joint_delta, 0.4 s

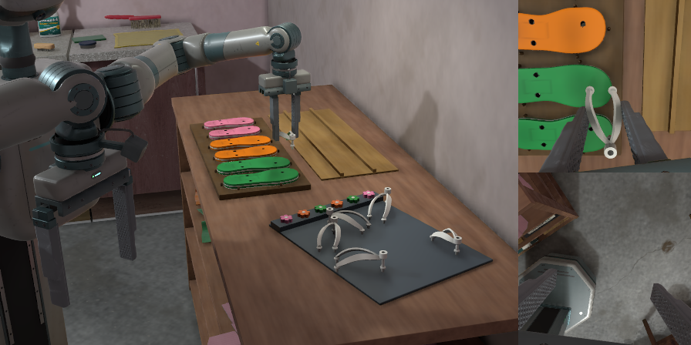R joints 120 56 -96 120 -66 98 -116, 473 -290 251, 0 0 -100, 0 -100 0, 128. L joints 98 113 -86 114 -88 102 -39, 263 675 112, 0 -1 -100, 64 77 -1, 44. Torso joints 625. Base. Camera 1112 -925 753, -47 80 -38, 87 49 -3

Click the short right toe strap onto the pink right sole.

R500499500499501501500500 L404610548445513452672490 T499 B500500500
